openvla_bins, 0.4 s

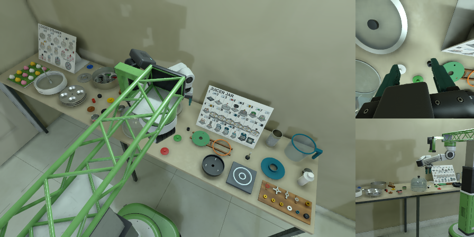R 42 -108 1332, -5 61 79, 99 12 -3, 66. Base. Camera 1977, 4 -61 -79

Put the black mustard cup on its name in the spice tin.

190 167 105 127 135 137 178 128 128 128
